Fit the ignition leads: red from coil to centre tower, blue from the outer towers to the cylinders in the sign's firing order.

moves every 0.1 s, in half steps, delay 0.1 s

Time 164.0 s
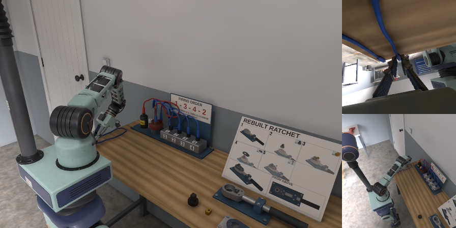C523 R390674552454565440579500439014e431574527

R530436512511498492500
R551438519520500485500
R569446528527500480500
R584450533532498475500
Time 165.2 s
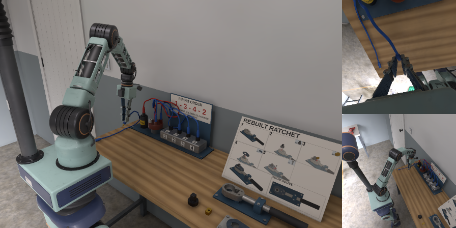C523 R439642568493600493581501441014e434526499

R606468523533498476500
R606472519533500476500
R607476517532500475500
R609480518533498476500
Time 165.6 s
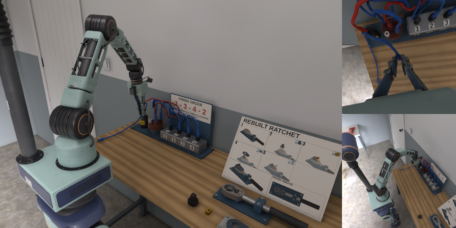C523 R463635573512598518582501442014e435518490

R609488518533498476500
R603506515533498476500
R593522515531498477500
R572538512524498482500
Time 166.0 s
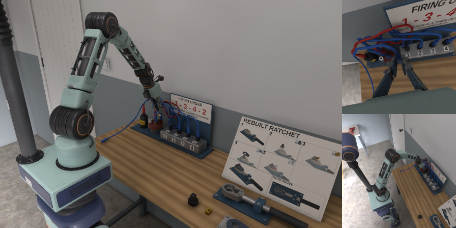C523 R487632576528586542583500444014e438516487

R550550512517498488500
R529552509510500494500
R512546508
R505534504501500498500
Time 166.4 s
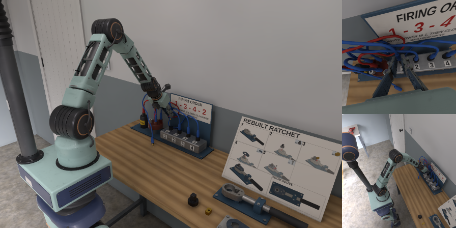C523 R499642579536577553583499445014e440523494

R501522503
hold
R500502500
hold
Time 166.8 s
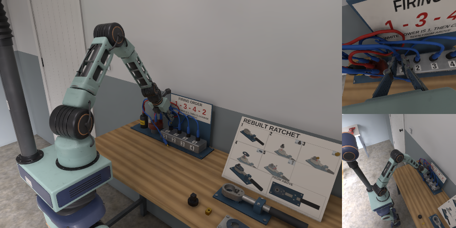C523 R499647580536576553583499445014e440526498

hold
R500506500502500501500
R499510497
R498516495503500499500
R497518496
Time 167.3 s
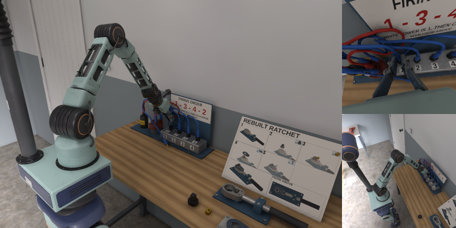C523 R499648579536576554583499445014e440527499

R498516499
R500514500
R500512500
R500512500
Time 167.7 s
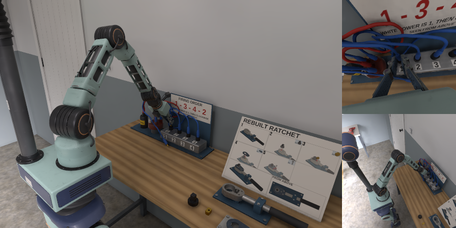C523 R499652579537575555583499445014e440529501

R501510498
R500510500
R500510500
hold
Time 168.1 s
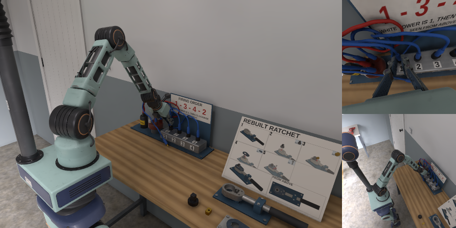C523 R499653579537575555584499445014e440530502

hold
R500512500
R500518500
R500524500
R500524500
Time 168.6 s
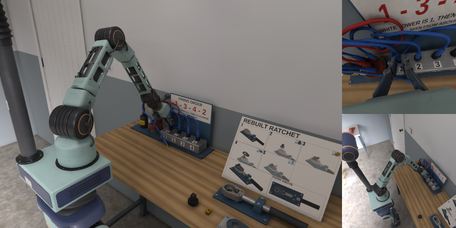C523 R499654579537575555584499445014e440530503

R500532500
R498538499
R497544496
R497550496
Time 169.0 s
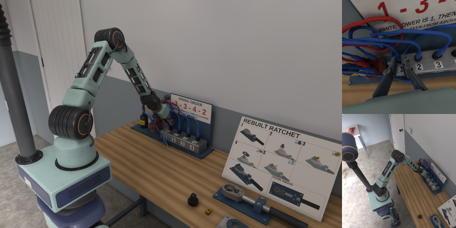C523 R499654579538573557583500445014e439532504

R499550497
R498540499
R498540499
hold
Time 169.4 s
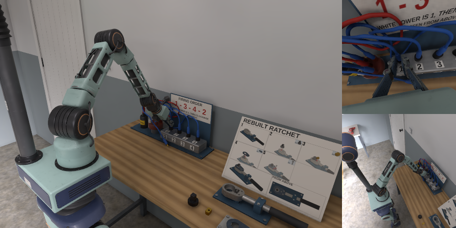C523 R499656579538572558583500445014e439533505

hold
R498534499
R498528499
R500516500
R500506500
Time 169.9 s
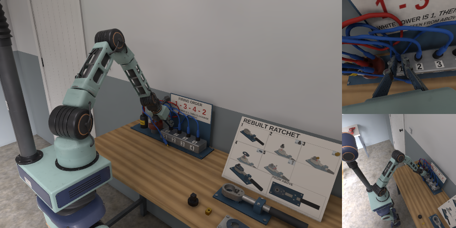C523 R499656579538573557583500445014e439533505

R500498500
R499494502
hold
R500494500
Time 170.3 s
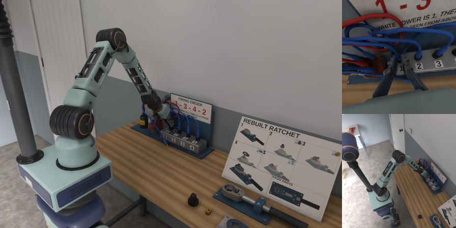C523 R499656579537576554583499445014e440531503

hold
hold
R500496500502500501510
R500500500
hold
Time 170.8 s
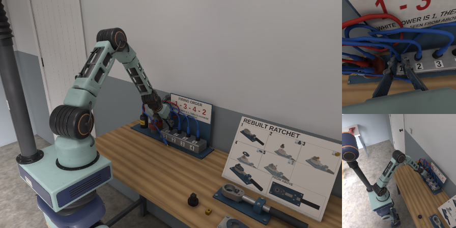C523 R499655580536575555583500445018e441531503

hold
hold
hold
R497496496
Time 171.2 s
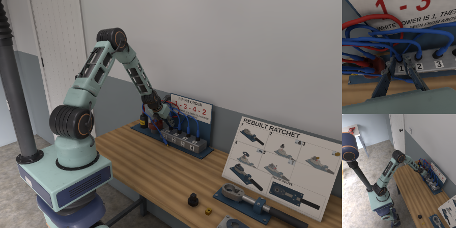C523 R499655579536575555583500445024e441531503

R494488493
R491478487
R488468483
R487462481
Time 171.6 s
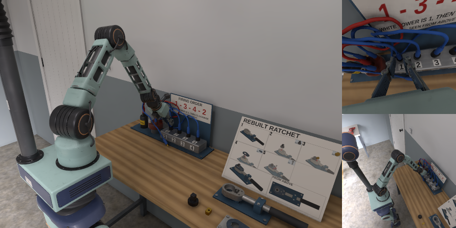C523 R498652577536575555583500445024e440529501

R487454481500500500503
R489444481
R490434484498500499504
R493428488
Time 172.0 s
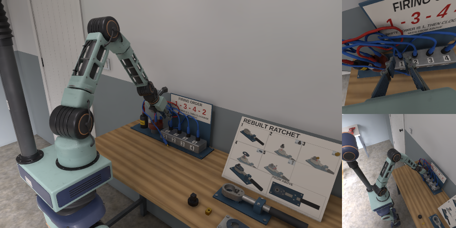C523 R495640573536575555583500445029e437521493

R493428488
R495444491
R495464496
R500486500
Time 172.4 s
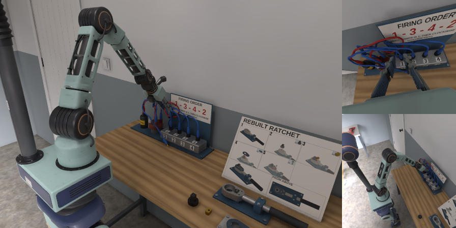C523 R493627570536576555583500445029e434512482

hold
R500500500
hold
R500500500
hold
R500500500498498499500
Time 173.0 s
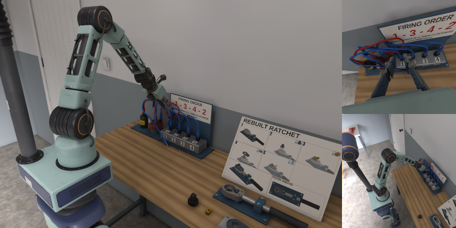C523 R493626570536576554583500445029e433512480

R500500500495496497500
R500502500486496496500
R497506496477492493500
R494508493468488489500
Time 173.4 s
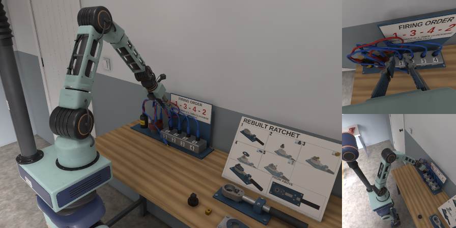C523 R493626570537579550585494448029e433512481

R493510488461488488500
R489514481459486488504
R485520475458484487500e490514526
R481526469458486487507e487516527
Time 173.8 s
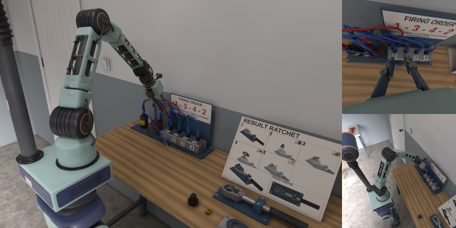C523 R491629567540587529588472462033e430514485

R477532465460486486500
R474538461460484486505
R473542459458484485500
R478544463459486483505
